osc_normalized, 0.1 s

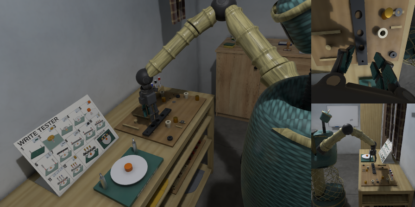R 720 -176 116, 0 1 -100, -94 35 0, 56. Base. Camera 105 595 794, 51 -68 -53, -84 -52 -13

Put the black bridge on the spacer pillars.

[0.008, -0.068, -0.027, 0.004, 0.002, 0.102, 0.00, 0.000, 0.000, 0.000]
